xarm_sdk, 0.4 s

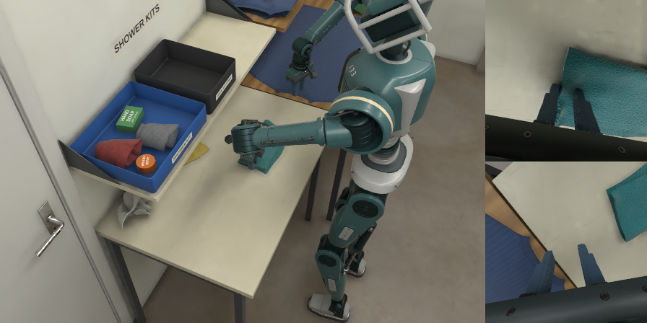R 378 -262 903, -1 2 -100, 33 94 2, 34. L 420 85 797, -1 -9 -100, 1 -100 9, 21. Base. Camera -87 1227 2255, 28 -59 -76, -91 -42 -1
right.set_servo_cartesian([378.1, -262.0, 902.6, 179.1, -0.7, 160.7])
right.set_gripper_position(266)
left.set_servo_cartesian([419.8, 85.3, 797.1, 174.8, 0.5, 0.4])
left.set_gripper_position(165)
base.move(0.0, 0.0, 0.0)

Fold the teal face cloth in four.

right.set_servo_cartesian([378.3, -261.8, 902.6, 179.1, -0.7, 160.7])
left.set_servo_cartesian([419.4, 83.4, 794.8, 175.0, 0.4, 0.3])
left.set_gripper_position(121)
